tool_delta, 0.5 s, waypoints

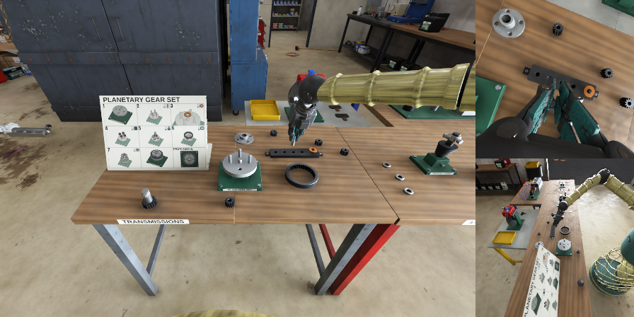R 228 463 711, -1 93 36, 100 0 5, 10. Base. Camera 1449, 0 64 77, 100 0 0

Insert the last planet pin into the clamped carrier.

R425331429514500462490 B500500500
